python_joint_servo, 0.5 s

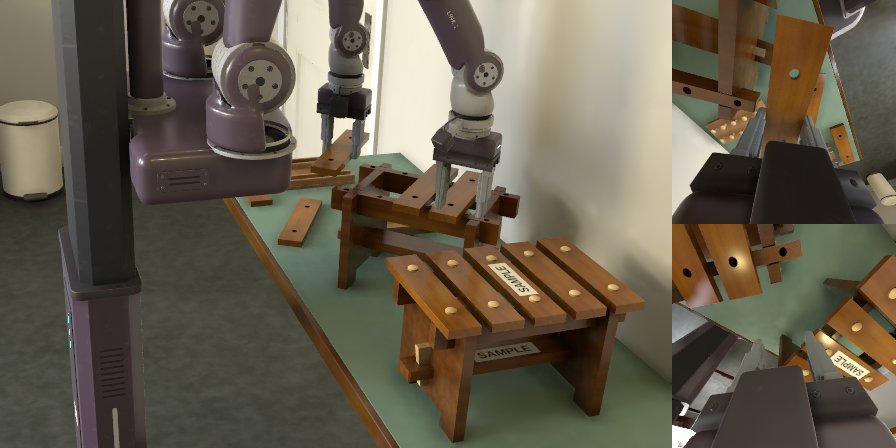R joints 5 4 57 87 1 32 -51, 400 -216 254, 0 1 -100, 72 -70 0, 56. L joints -4 24 27 121 -5 8 -119, 340 173 210, 0 1 -100, -79 62 1, 49. Torso joints 839. Base. Camera -278 -1428 842, 33 85 -42, 94 -34 5
right.servo_j([0.085, 0.065, 0.995, 1.517, 0.013, 0.564, -0.894])
right.gripper.move(0.056)
left.servo_j([-0.065, 0.426, 0.476, 2.111, -0.089, 0.133, -2.082])
left.gripper.move(0.049)
torso.move(0.839)
base.move(0.000, 0.000, 0.000)

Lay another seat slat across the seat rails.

right.servo_j([0.085, 0.063, 0.995, 1.519, 0.015, 0.563, -0.895])
left.servo_j([-0.388, 0.548, 0.385, 1.896, -0.022, 0.322, -1.909])
left.gripper.move(0.039)
